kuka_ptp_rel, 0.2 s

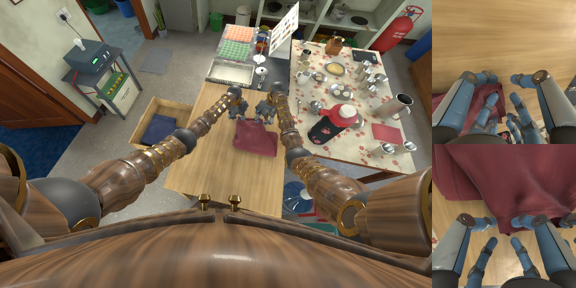R joints 24 31 -33 65 18 -90 -28, 753 -296 155, 2 3 -100, 83 55 3, 52, tips 0 -36 179, 35 0 179, 0 36 179, -35 0 179. L joints -15 39 -26 48 20 -67 -113, 787 -136 157, 22 -22 -95, 83 56 6, 46, tips 0 33 178, 32 0 179, 0 -33 179, -33 0 179. Torso joints 538. Base. Camera 101 0 1077, 43 2 -90, 4 -100 0

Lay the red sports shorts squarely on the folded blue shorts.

R: PTP_REL {A1 0.83, A2 -0.72, A3 0.64, A4 1.48, A5 0.65, A6 2.32, A7 -1.05}
R: GRIP(52.4)
R: SET_index({index_x 1.1, index_y 0.0, index_z 0.1})
L: PTP_REL {A1 0.00, A2 0.34, A3 -0.13, A4 -0.17, A5 -0.66, A6 1.54, A7 0.26}
L: GRIP(45.9)
